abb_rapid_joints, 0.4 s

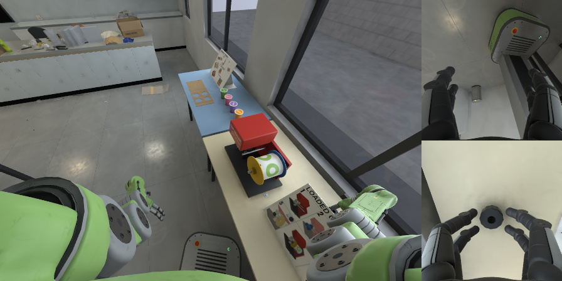R joints 56 33 15 29 153 91 -20, 378 -635 818, 0 0 -100, -45 90 0, 49, tips 18 -33 147, 18 33 146, -18 33 146, -18 -33 147. L joints 47 17 10 25 23 -104 91, 213 398 686, -49 -29 -82, 26 -95 18, 126, tips 18 74 147, 18 -74 147, -18 -74 147, -18 74 147. Torso joints 818. Base. Camera 107 10 1658, 61 9 -78, 14 -99 0
T_ROB_R: MoveAbsJ [56.0,32.8,14.7,29.3,153.1,91.4,-19.7], vmax, fine, tool0;
T_ROB_R: g_MoveTo 49.5;
T_ROB_R: Set_thumb [18.2,-32.5,146.7];
T_ROB_R: Set_index [18.4,32.9,146.4];
T_ROB_R: Set_middle [-18.4,32.6,146.5];
T_ROB_R: Set_ring [-18.4,-32.5,146.6];
T_ROB_L: MoveAbsJ [46.9,16.6,10.2,25.3,23.2,-103.7,91.4], vmax, fine, tool0;
T_ROB_L: g_MoveTo 126.1;
T_ROB_L: Set_thumb [18.4,74.0,146.6];
T_ROB_L: Set_index [18.4,-74.1,146.5];
T_ROB_L: Set_middle [-18.4,-74.1,146.5];
T_ROB_L: Set_ring [-18.4,74.0,146.6];
Set_torso [817.6];
Set_base [0.0,0.0,0.0];

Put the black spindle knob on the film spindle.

T_ROB_R: MoveAbsJ [55.8,37.1,9.4,26.4,154.4,86.8,-17.5], vmax, fine, tool0;
T_ROB_R: g_MoveTo 36.5;
T_ROB_R: Set_thumb [18.2,-25.2,145.2];
T_ROB_R: Set_index [18.4,23.2,144.4];
T_ROB_R: Set_middle [-18.4,22.8,144.5];
T_ROB_R: Set_ring [-18.4,-22.8,144.6];
T_ROB_L: MoveAbsJ [46.9,16.5,10.3,25.2,23.1,-103.6,91.4], vmax, fine, tool0;
Set_base [-0.1,0.0,0.0];
